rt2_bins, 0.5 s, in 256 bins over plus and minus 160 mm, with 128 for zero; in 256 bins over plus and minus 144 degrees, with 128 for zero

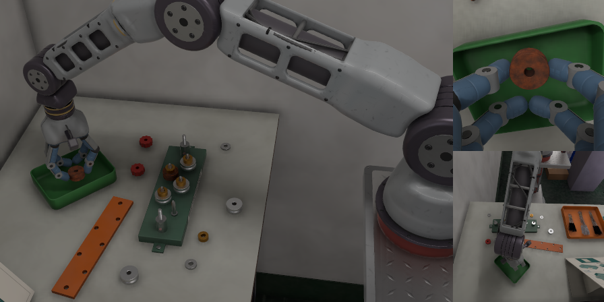R 936 -172 60, -1 1 -100, 81 59 0, 29, tips 19 -21 147, 18 24 147, -18 7 142, -18 -9 142. Base. Camera 441 735 972, 13 -73 -67, -99 -16 -2

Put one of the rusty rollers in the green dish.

0 129 126 104 128 128 128 226 128 128 128 128 128 128 128 128 128 128 128 128 128 128 128
